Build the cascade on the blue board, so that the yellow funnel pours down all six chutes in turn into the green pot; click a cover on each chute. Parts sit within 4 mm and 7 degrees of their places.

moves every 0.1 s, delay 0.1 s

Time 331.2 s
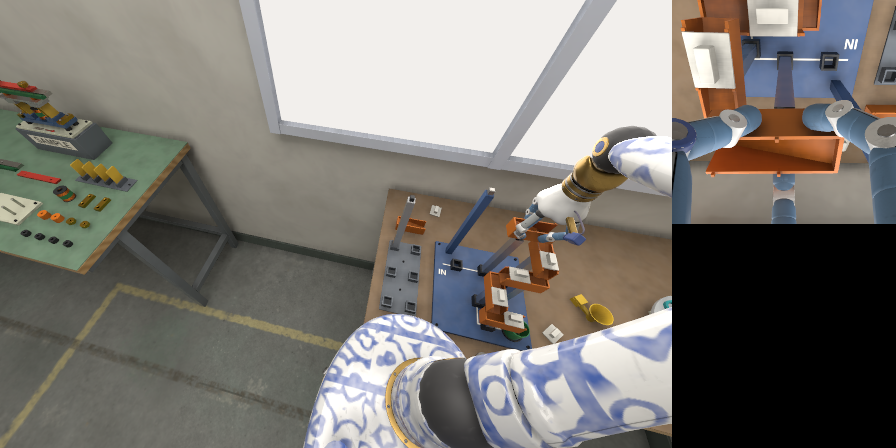C556 R617635340501600504427498568041t500473646i523511645m471517647e594544264

R500505500
R500506500
R500507500i493501498
R500507500
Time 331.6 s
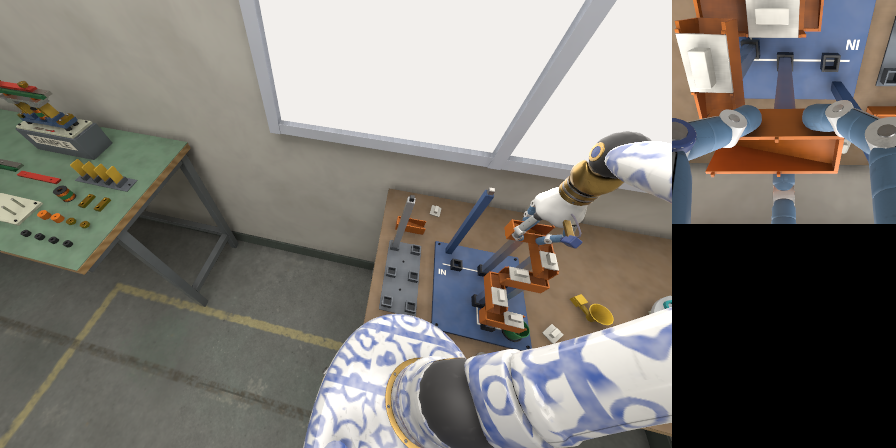C556 R617637340501600504427498568041t500473646i523511645m471517647e594545264

R500505500
R500502500
hold
R500500500
hold
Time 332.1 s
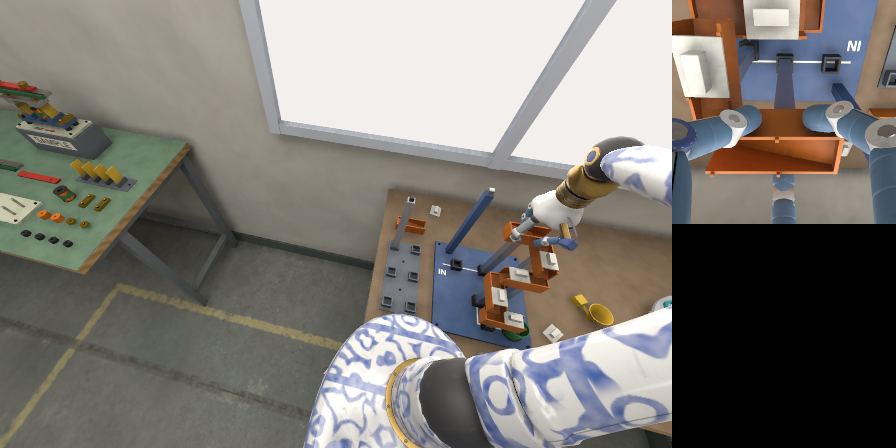C556 R617639340501600504427498568042t500473646i523511645m470517647e595546265

Rt500503499i495501499m509494497
Rt500501500i498500500m503498500
R500499500t500499500i501500500m499500500
R500498500t500498500i501501500m499500500
R500497500t500498500i502501500m499501500
R500489500t500497500i502502500m499501500
R500480499t500494500i506504500m496503499
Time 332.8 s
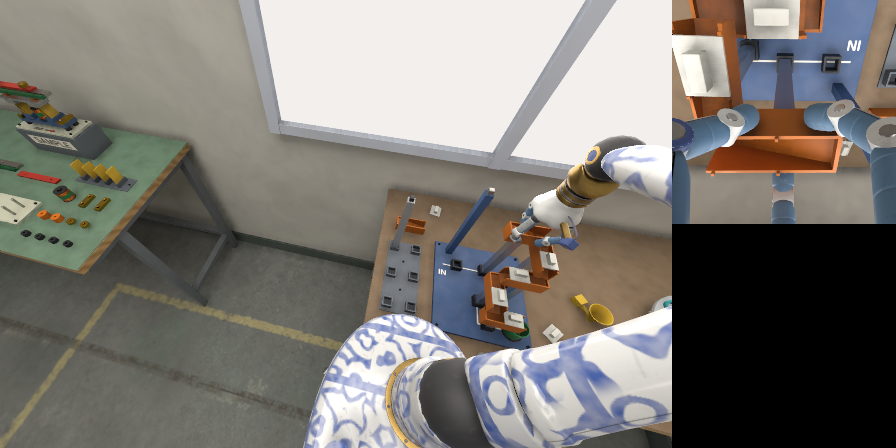C556 R617639340501600504427498568046t500471646i524511645m468518648e595545265

R501477497500501500500t500490500i510507501m494504499
R505479494500503500500i509507501m496502499
R511484488499505500500t500495501m499501500
R517490482499507500500
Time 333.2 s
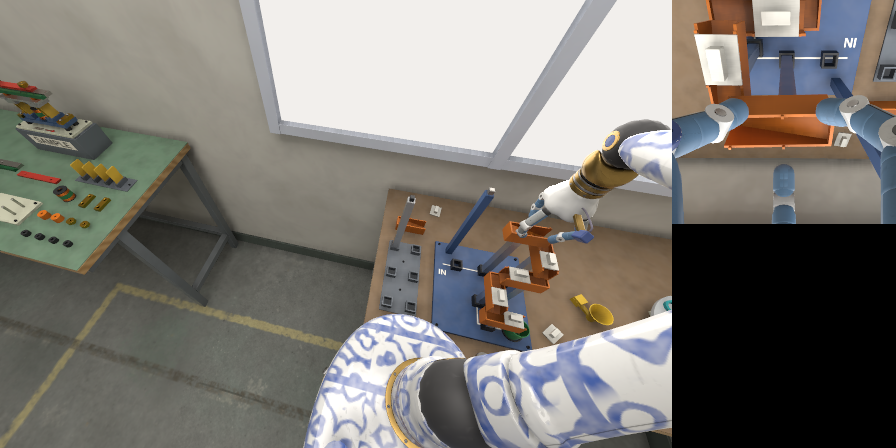C556 R619629338501600504429498570064t500461646i533518646m464521647e590542262

R524496474500509501500t500499500e502499485
R530501468500510501500t500499500e504501482
R533507465499510500500e505502484
R532514464499511500500
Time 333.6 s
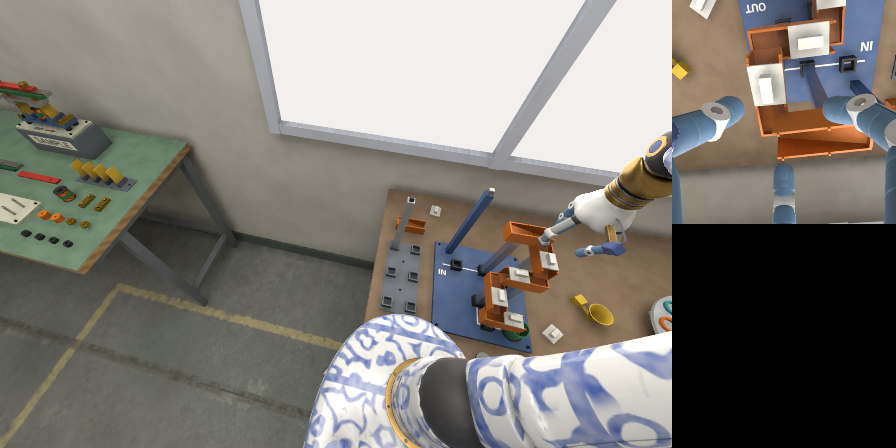C555 R630628326501600503439498579066t500459647i535520646m464521647e592542255

R531521465499512500500
R529525467499511500500
R528530470499511500500
R526534472500512500500
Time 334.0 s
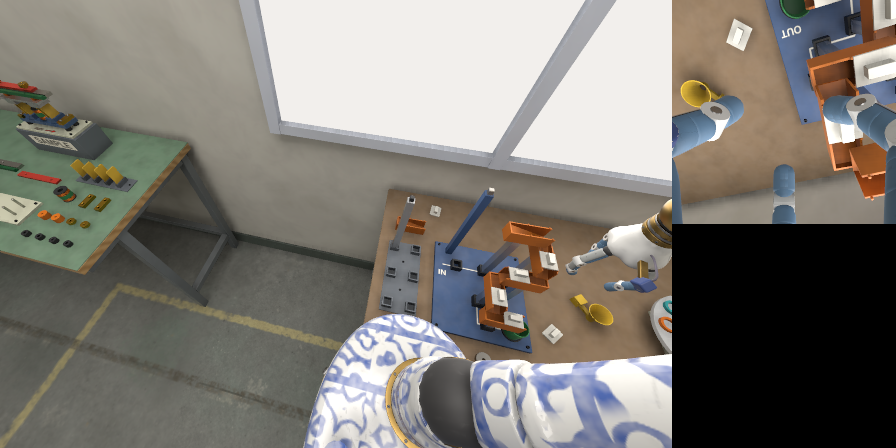C556 R643638311501600502453498588066t500459647i535520646m464521647e597546250

R522538475500512500500
R518541479499511500500
R514544484499511500500e521520499
R512547487499511500500e521522500
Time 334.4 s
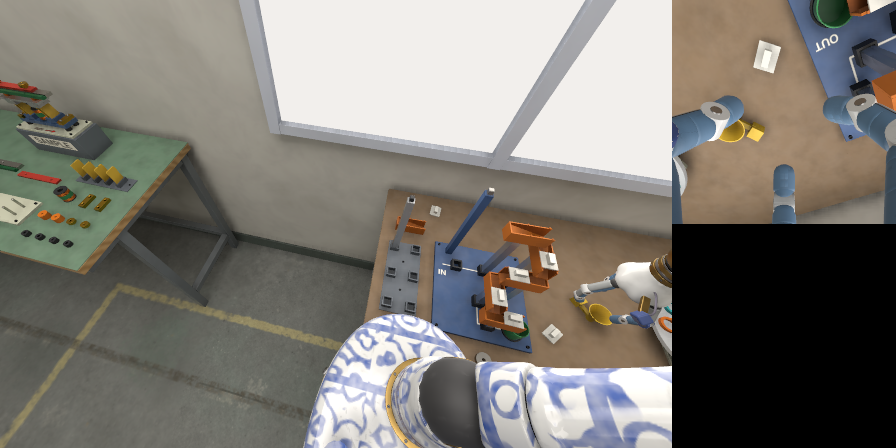C556 R653655301500600501469499595066t500459647i535520646m464521647e606554248

R508548491499511499500e520522504
R506547494499511499500e518521508
R503542496500510499500
R502537497500508499500
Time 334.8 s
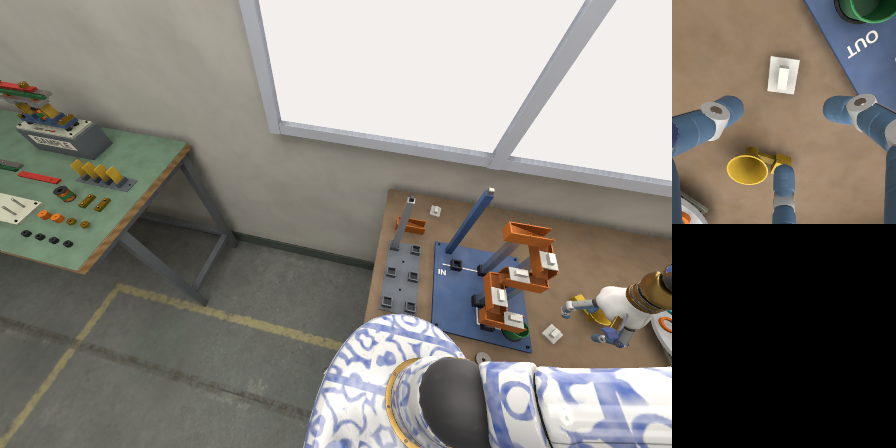C556 R656676298500600500486499599066t500459647i535520646m464521647e614563251

R501528499500506500500
R500520500500505500500
R500511500
hold
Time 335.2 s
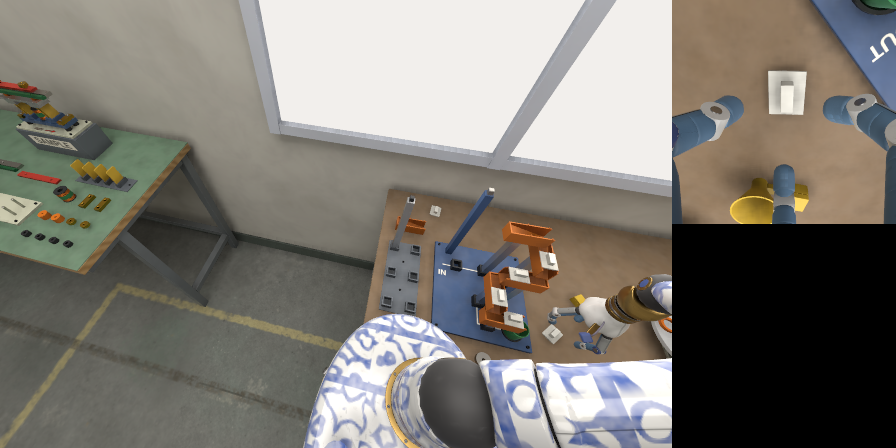C556 R656688297500600500495500600066t500459647i535520646m464521647e617568254

hold
hold
hold
R499506501t500503500i498499501m503498500
R498513502500501500500t500509500i493496501m507496500
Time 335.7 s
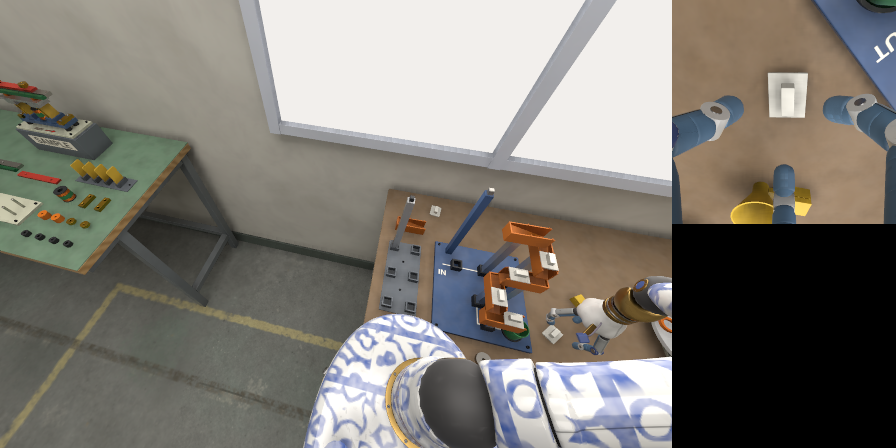C556 R657688297500600500495500600066t500459647i535520646m464521647e617568254

R499517502t500512500i490494500m511494500
R500516500t500512500i489494500m511494500
R500514499t500512500i489494500m511494500
R500510500t500503499i496498499m503498499
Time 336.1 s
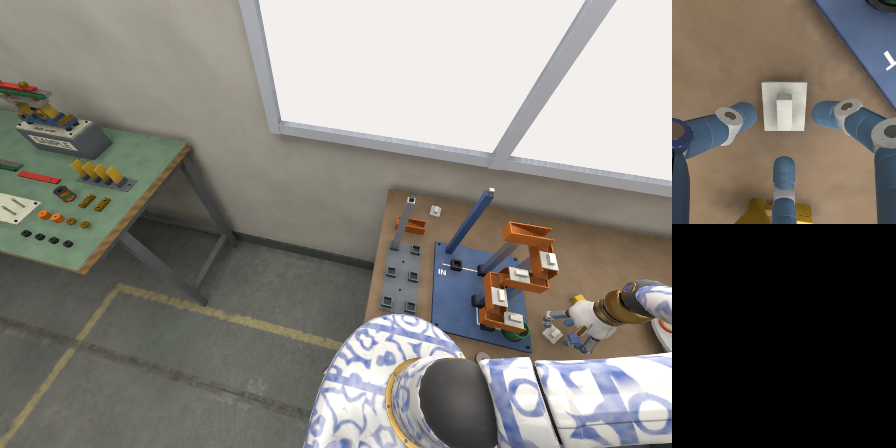C556 R656694298500600500496500600044t500471647i526515647m474515647e619572256

R500506500t500506498i492495497m508495497
Rt500503500i497499500m503498500
Rt500503499i497498499m503498499
Rt500505499i494497498m506497498
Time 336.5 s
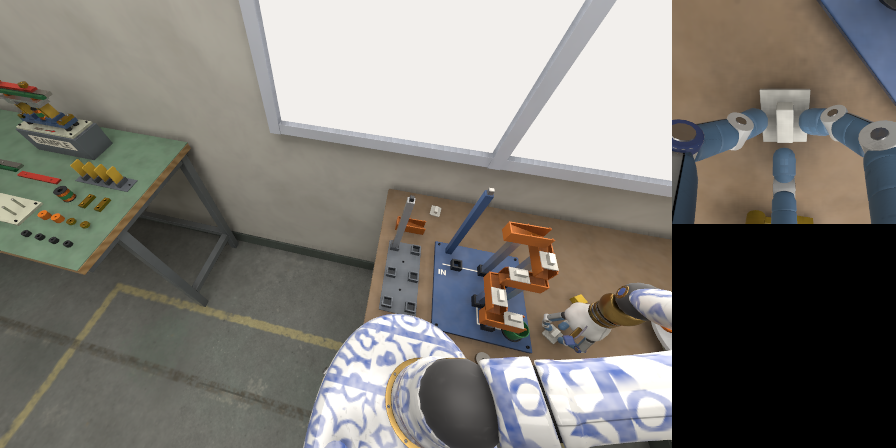C556 R656697298500600500496500600026t500479646i518510645m482511645e620574256

Rt500502501i498499501m502499501
Rt500507502i495497502m506497502
Rt500499501i501500501m499500501
Rt500505498i493496497m506496497
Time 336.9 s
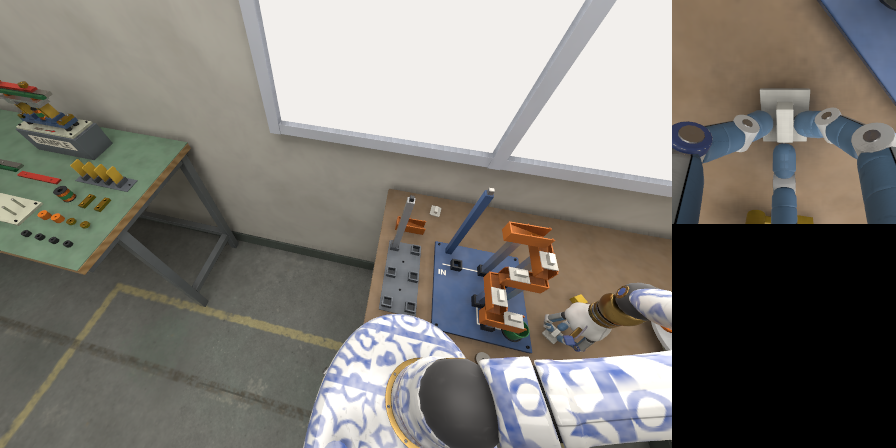C556 R656697298500600500496500600017t500484647i514508647m486508647e620574256

Rt500505500i496498500m503498500
Rt500502500i498499500m502499500
Rt500504498i495496497m505497498
Rt500505496i493495495m507496496
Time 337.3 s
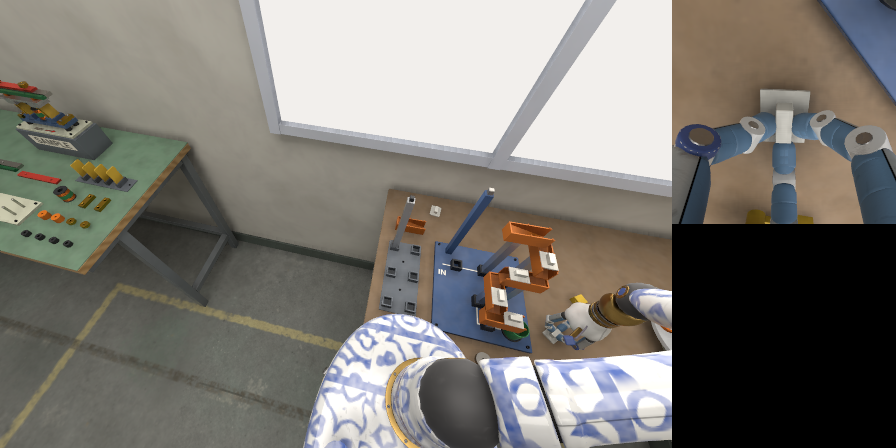C556 R656697298500600500496500600013t500485647i512508647m488507646e620574256

R500498500t500507497i492495496m508496496
R500487500500501500500m507496497
R499474501500504500500i493495497
R499462501500508500500i493495496e487478492
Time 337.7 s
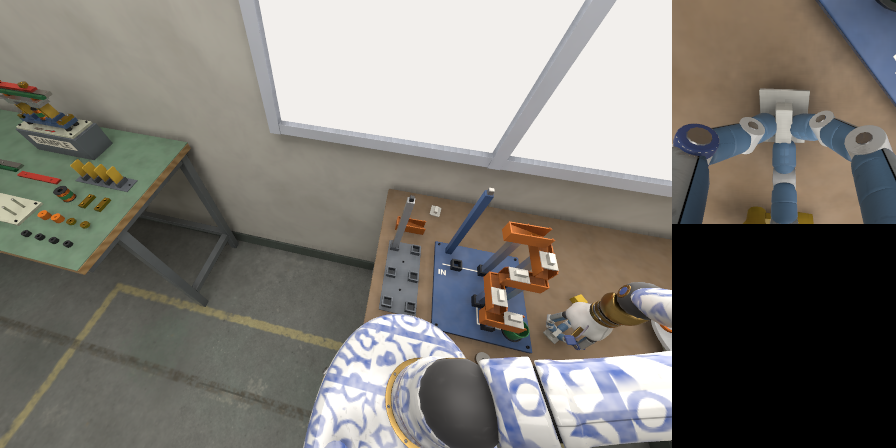C556 R656694298500600500497500600011t500486646i511507646m489506646e618570256

R498453503500510501500
R497449504500512501500
R495447507500512500500
R493447511500512500500
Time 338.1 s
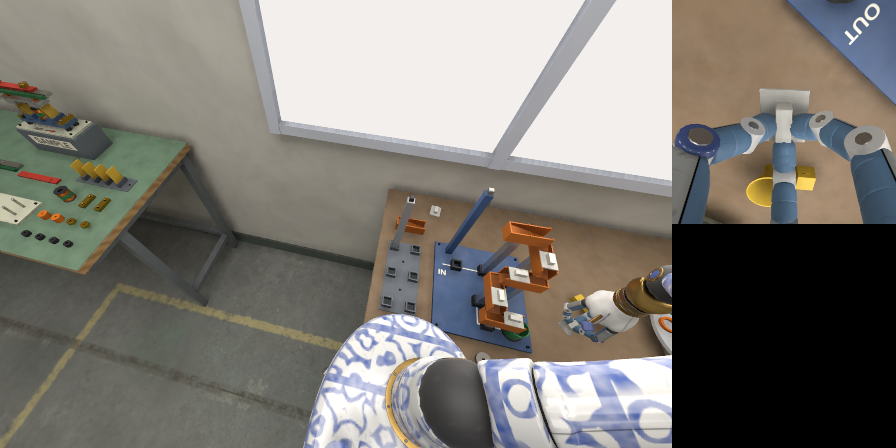C556 R655673299500600500513500599011t500486646i511507646m489506646e609557254

R491448513500513501500
R488450518500513501500
R486451522500513501500e478481506
R483455526500512501500
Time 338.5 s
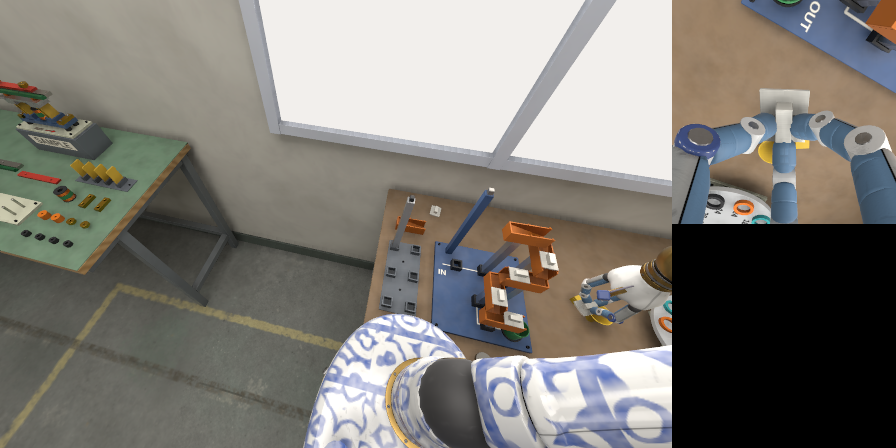C556 R651651306500600500532500595011t500486646i511507646m489506646e598547256

R481458528500512500500
R479461532500513500500
R477464534500513501500
R477470536501512501500
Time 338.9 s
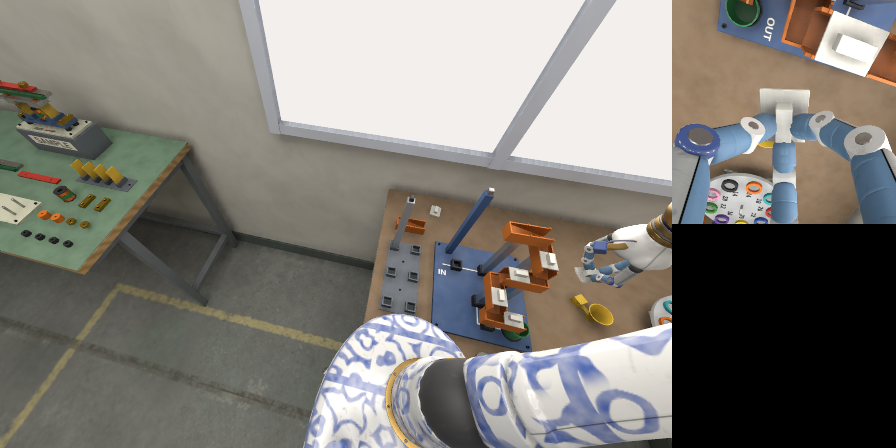C556 R643635316500600500547500588011t500486646i511507646m489506646e591542260

R476477537501511500500i494494496
R477484534500510500500
R479492530500509500500
R484502523500507501500
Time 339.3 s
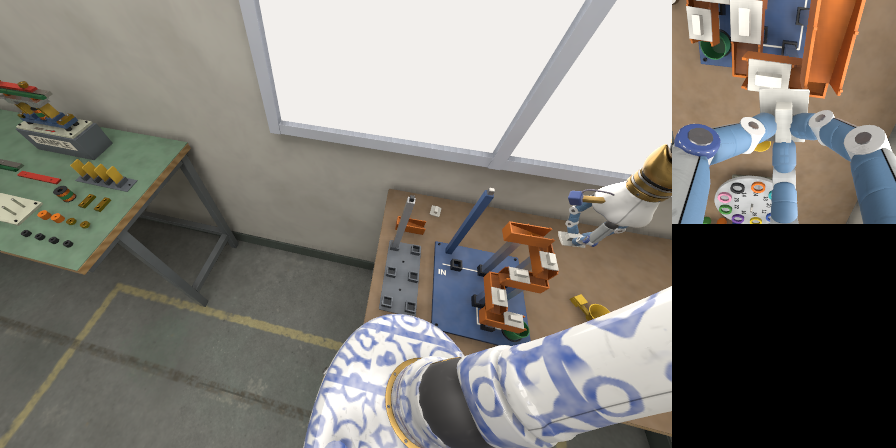C556 R632624332500600500561500579011t500486646i512506646m490506646e586540267

R489509516500505501500
R494515510501504500500
R497517504501503500500e506504501
R499511501
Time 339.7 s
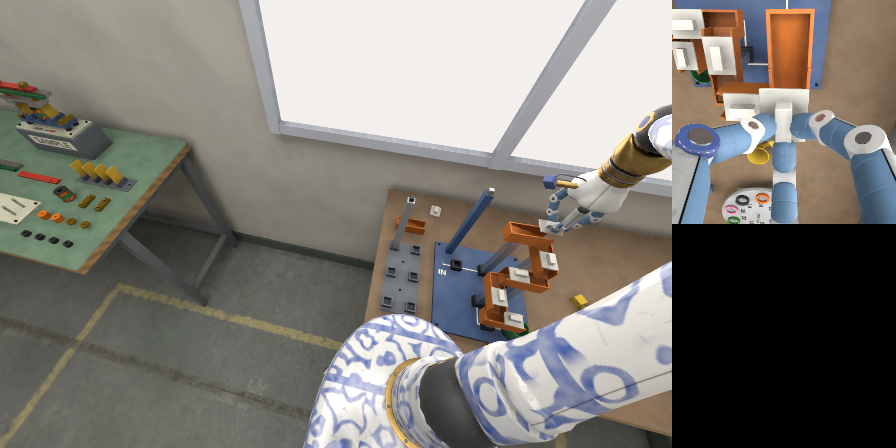C556 R627627339500600500568500573011t500486647i512506646m490506646e587542272

hold
hold
hold
R500501501499498501500
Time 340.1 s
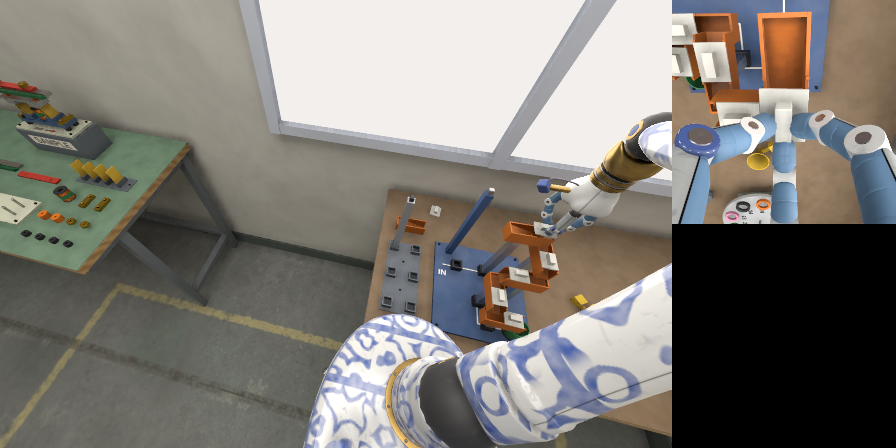C556 R627630340499600501569500572011t500486647i512506646m490506646e588543272

R499503503499496502500
R499504503499497501500
R500504501
R500504499
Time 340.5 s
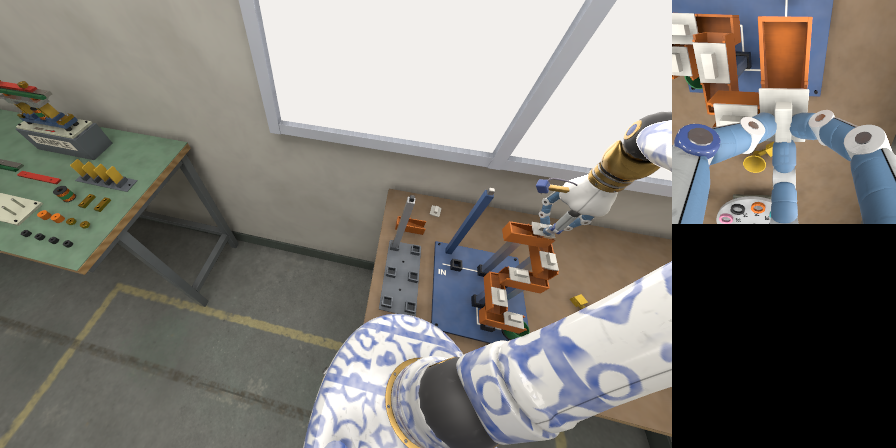C556 R626631341498600499566502575011t500486647i512506646m490506646e590544273

R500505499
R501505500
R501504500
R500505500500500501500
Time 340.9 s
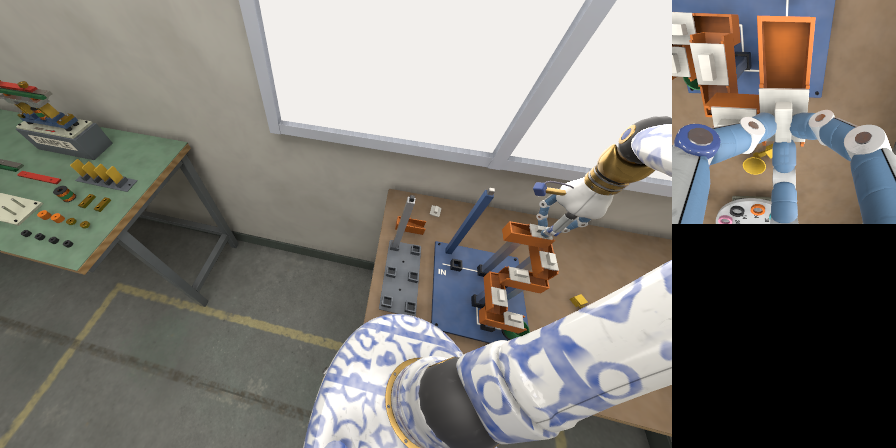C556 R626633340498600499566502575011t500486647i512506646m490506646e590544273

R500508500
R500510500500500501500
R499513500i493496497
R500515500500500501500
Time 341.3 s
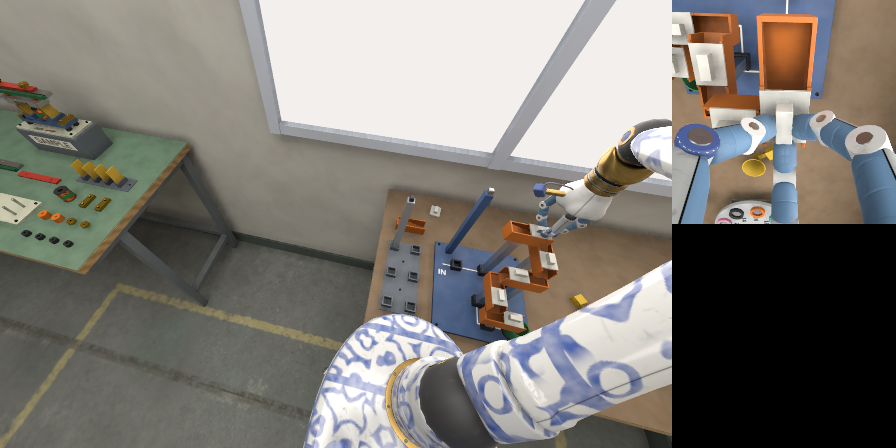C555 R627634341497600500566502575010t500487646i511507645m490507646e591545274

R500515501
R499516501
R499515501
R499510501
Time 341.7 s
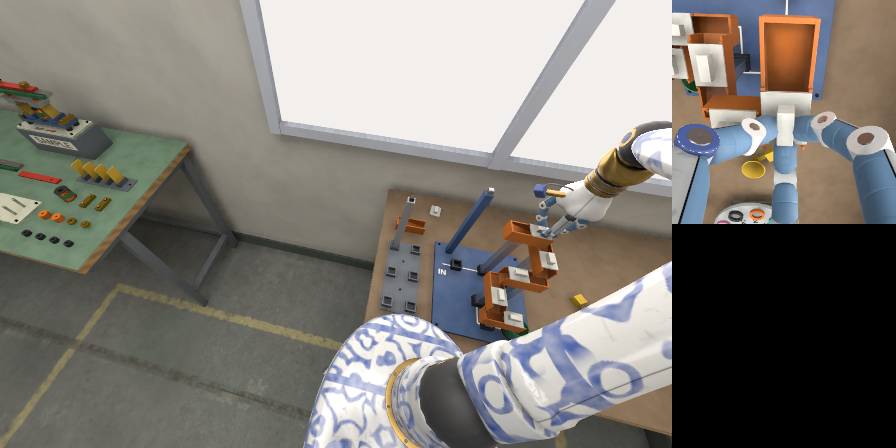C555 R627634341496600500566502575010t500488645i511508645m489507645e592545274

R499505501
R499500501499500499500
R499496500
R499494500500500499500
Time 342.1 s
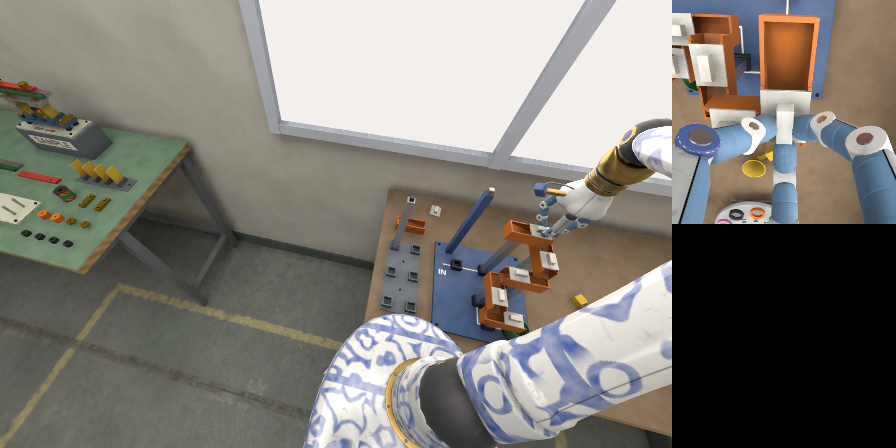C556 R626633340497600499566503575010t500487646i511508646m490507646e590545274

R500495500
R500497500500500499500
Rt500505498i495496498m503498499
Ri494496497m503498498
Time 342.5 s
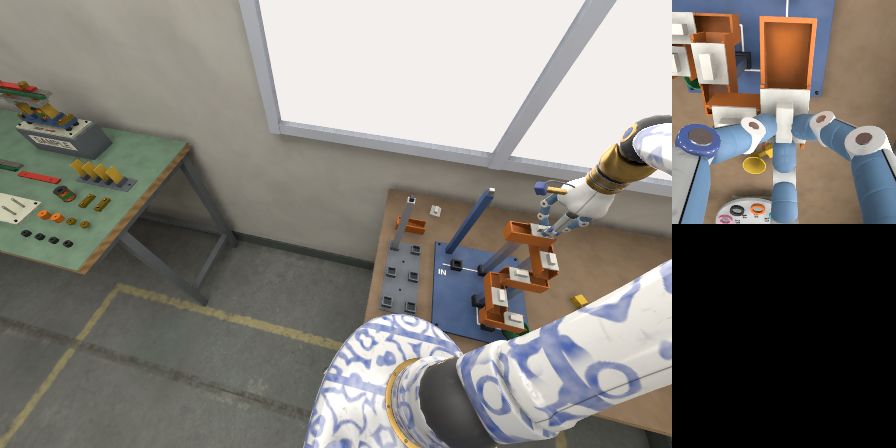C556 R626632340498600499566502575010t500486646i511507646m490506646e590544273

Rt500506497i493495496m505497497
Rt500507497
R500501500
R500502500
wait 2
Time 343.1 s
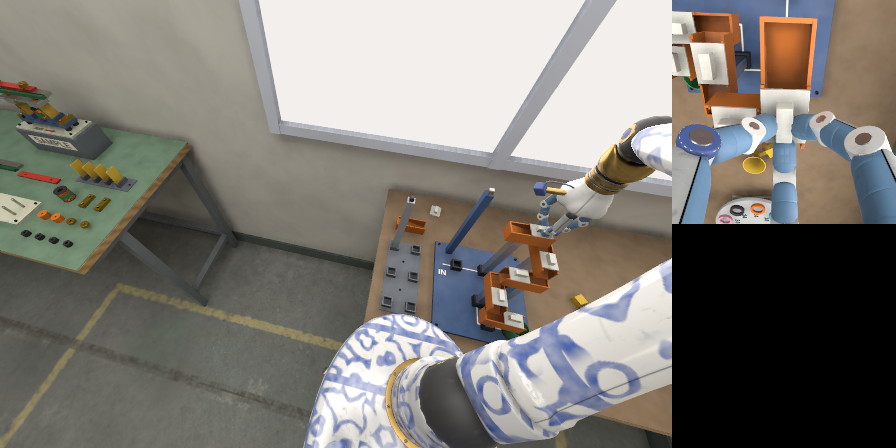C556 R626633340498600499566502575010t500487646i511508646m490506646e590544274

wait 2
Rt500503499i496497498m503498499
R500499500t500499500i499500500m501500500
R500498500i501501500m499501500
R500496500t500499500i502501500m499501500
R499488500500499500500t500498500m498501500
R497481501500498500500t500497500i502501500m497502500
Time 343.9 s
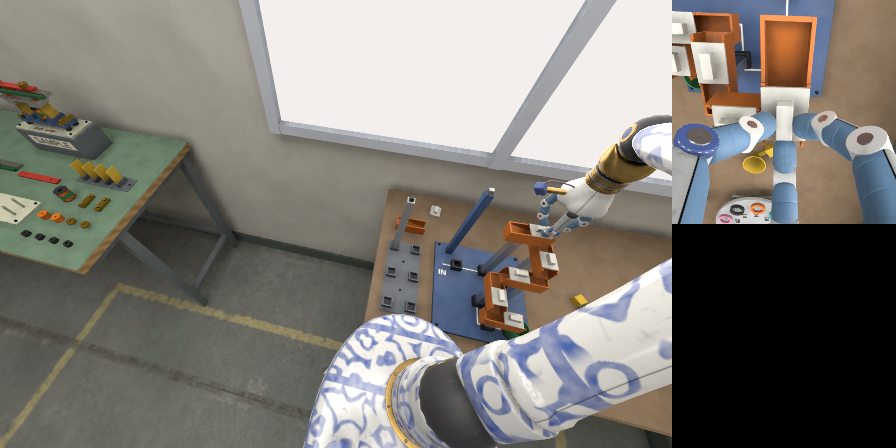C556 R626632340498600499566502575013t500485647i513509647m489507646e589544273

R491478503500495500500t500492500i507504500m492504500
R483478506500491500500t500492500i508504500m491504500
R471477510500488500500e487492497
R461478513500485500500
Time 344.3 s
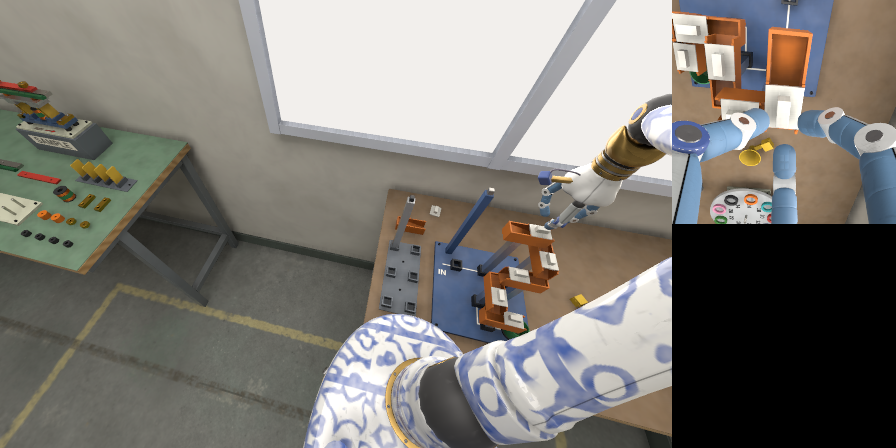C556 R621622342499600499558501581030t500477647i519512646m481511646e584540272

R455481515500483500500
R452484517500483501500i501500500
R450487517500483501500
R450491517501483500500
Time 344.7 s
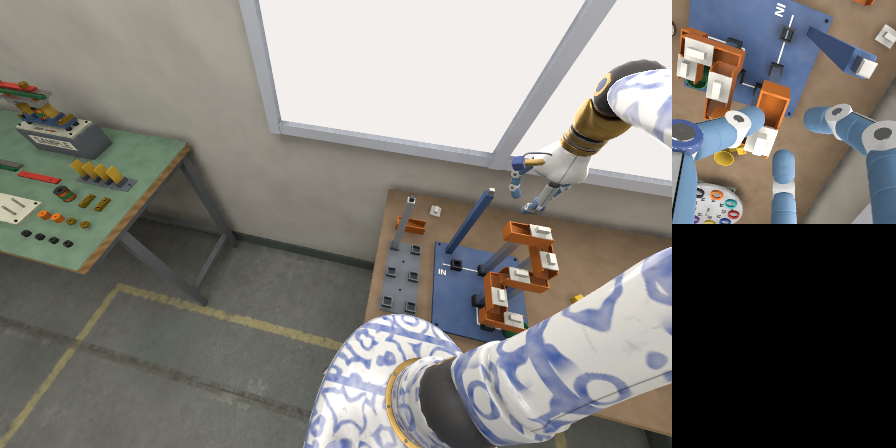C556 R604614348499600499539501592034t500475647i521513647m479512646e578537273

R449496517501483500500e491498506
R449501518500483501500
R450506518500483501500
R450510517501483500500
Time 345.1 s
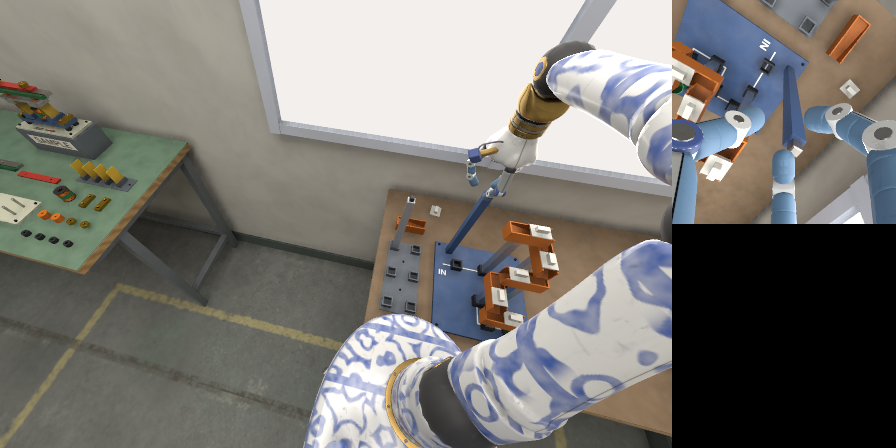C556 R579613356499600499511501599034t500475647i522513647m479512646e572537277

R451514516501483500500
R455518516500484500500
R461521514500485500500
R468521511501487500500
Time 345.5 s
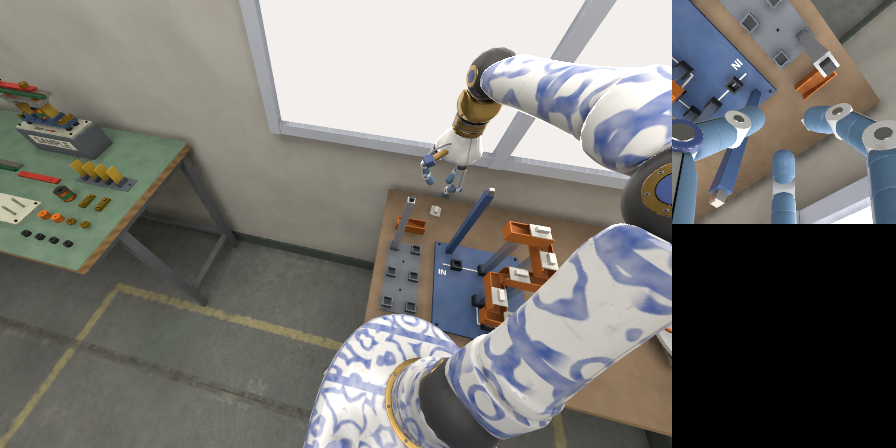C556 R560618362500600500488501599034t500475647i522513647m479512646e571538283

R479520506501490501500
R490518503500493501500e507507510
R496511502500496500500
hold
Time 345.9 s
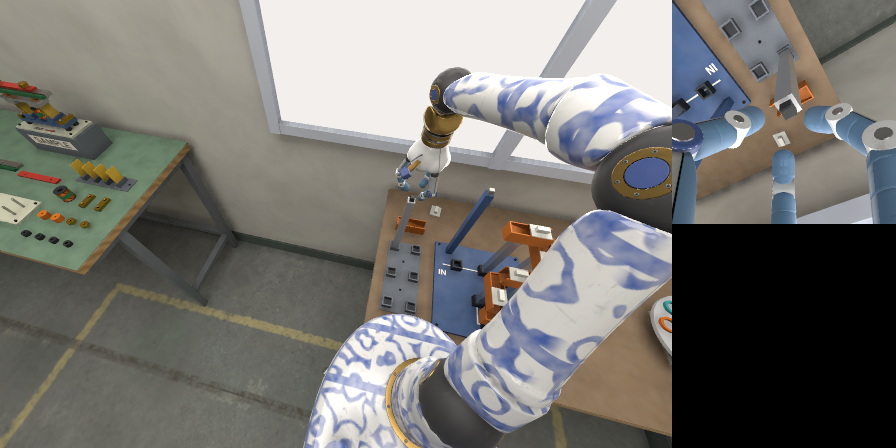C556 R550628365500600500472500596034t500475647i522513647m479512646e572542290

hold
hold
R500503500
R499507500
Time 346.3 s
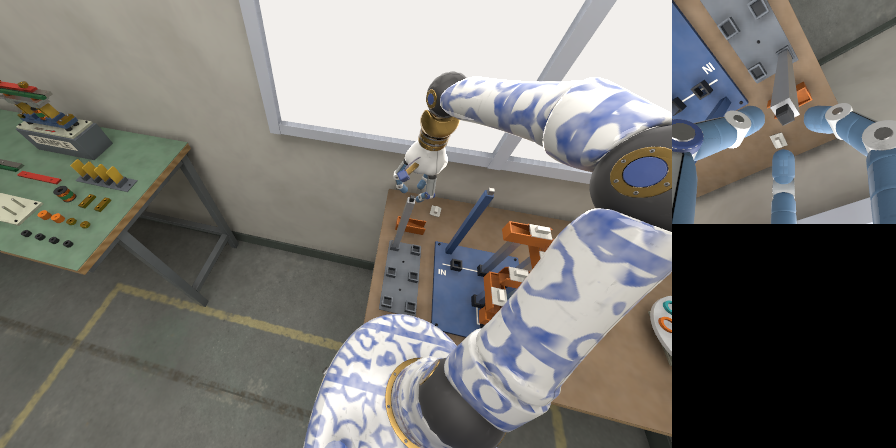C556 R550628365500600500472500596034t500475647i522513647m479512646e572542290

R500513500
R500517500
R500518500
R500517499
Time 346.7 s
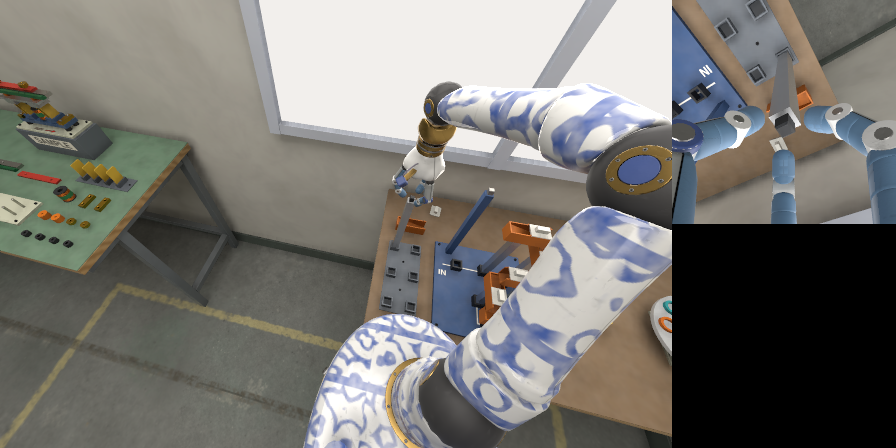C556 R550635365500600500472500596034t500475647i522513647m479512646e573544293

R500514499
R500511500
R500506500
hold
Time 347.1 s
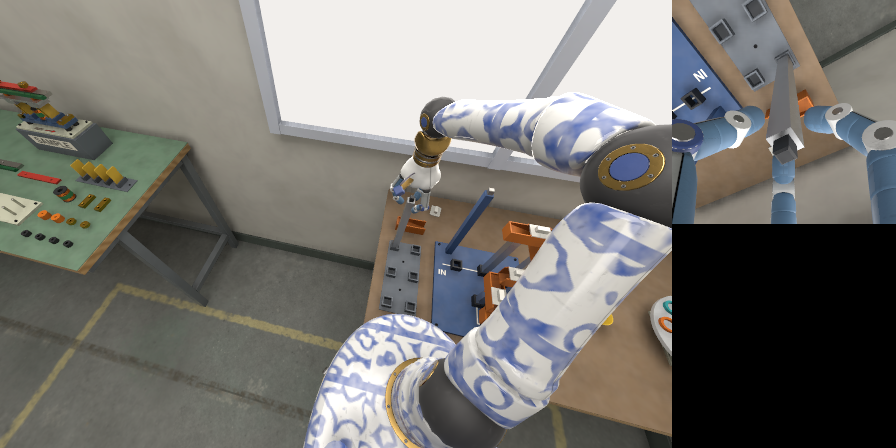C556 R550640365500600500472500596034t500475647i522513647m479512646e574545294

hold
hold
Rt500504500i498498500m502499501
Rt500506500i493496500m506497501
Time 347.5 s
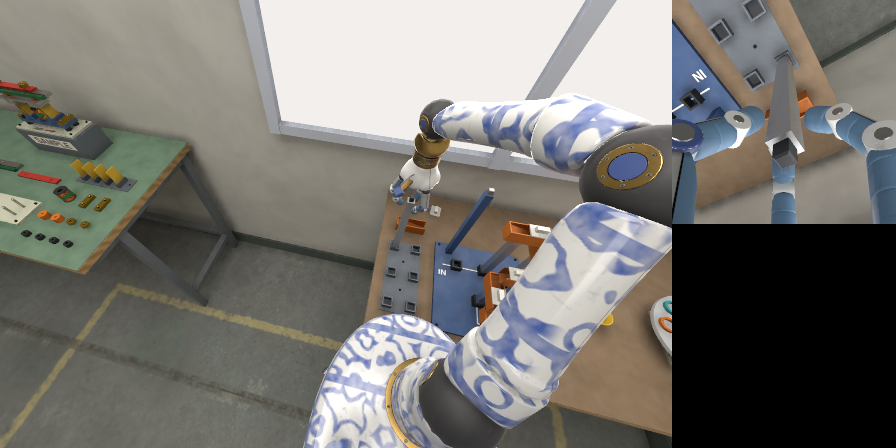C556 R550641365500600500472500596033t500476647i521512647m479512646e574545294

Rt500506500i496497500m506497500
Rt500506500i495497500m505497500
Rt500501499i499499499m502499499
Rt500504498i495497498m506496497
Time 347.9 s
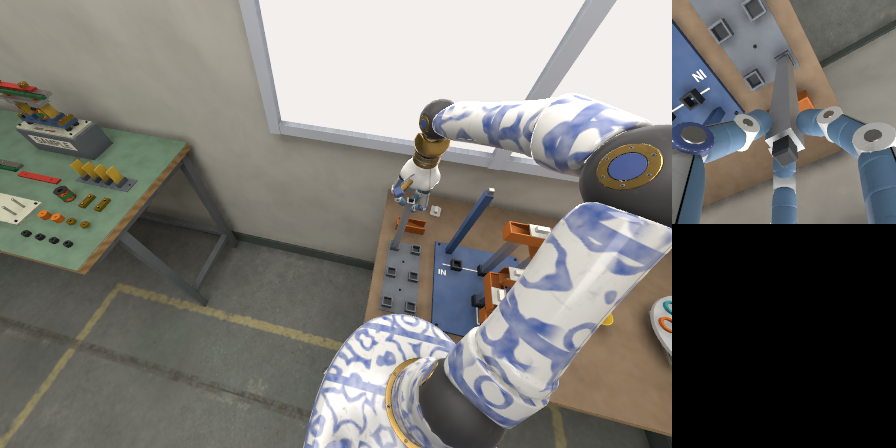C556 R550640365500600500472500596022t500482647i516509647m483510647e574545294

Rt500507497i492495496m510493495
Rt500509496i490495495m511492494
R500498500t500507496i493496496m509494495
R500488500t500506497i495498497m507495496
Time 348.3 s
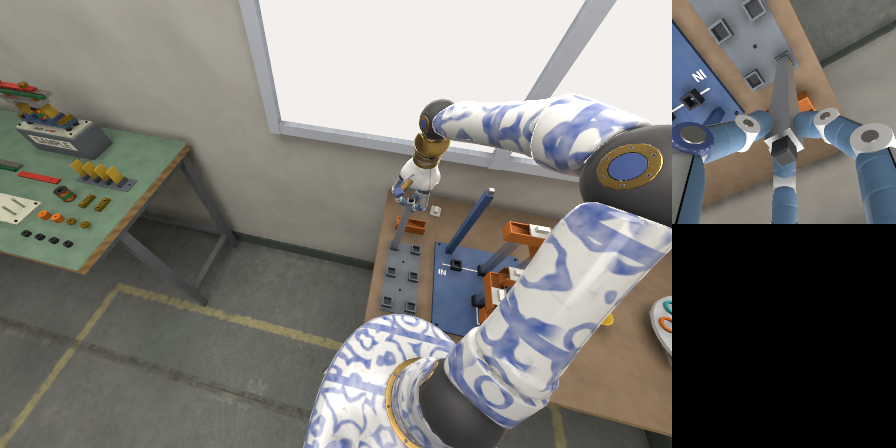C556 R550640365500600500472500596019t500482646i514508645m485510646e574545294

R501476500i495498498
R503470498m506494497
R506470495i495497498e499492485
R512474490t500507497i494496497m508493496
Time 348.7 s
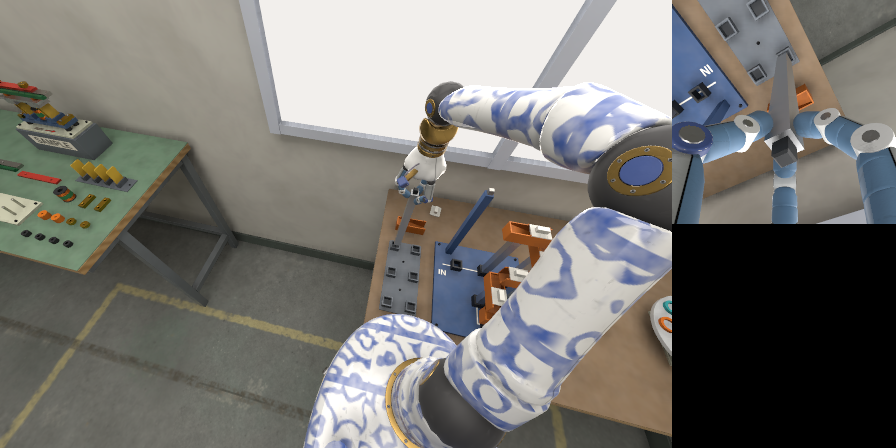C556 R551629364500600500472500596019t500482646i514508646m484510647e573542289

R518479485t500508497i493496496m509492495
R525485479i492496496m510492494
R532489473
R538494470
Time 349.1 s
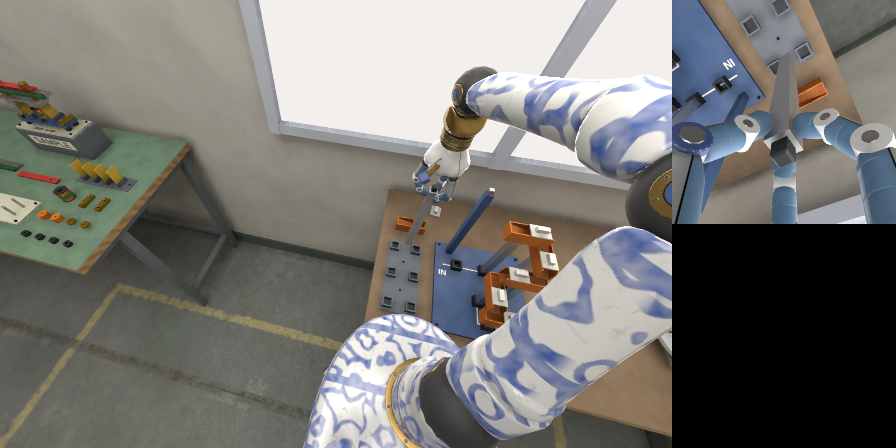C556 R560622357500600500472500596019t500482646i514508645m485509646e572538281

R541498469
R541500473e499495477
R540500478
R537500488
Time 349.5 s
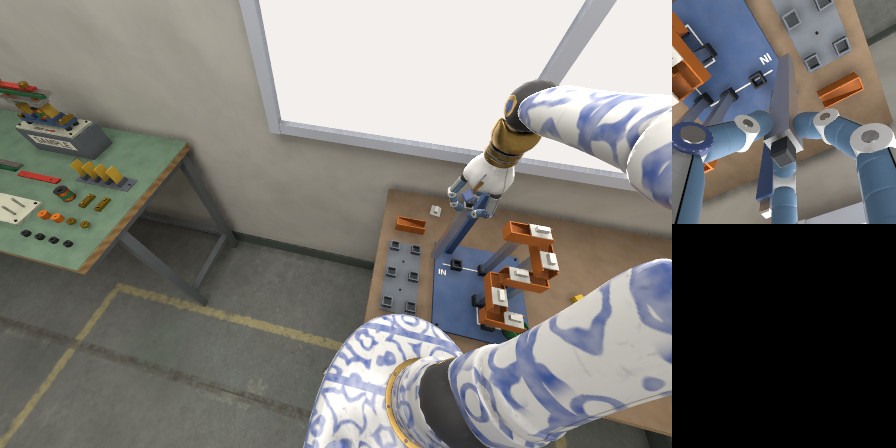C556 R577622345500600500472500596019t500482646i514508645m485509646e570533269

R533500496499500500500
R529502504i493496497m509491495
R526505509
R519511510
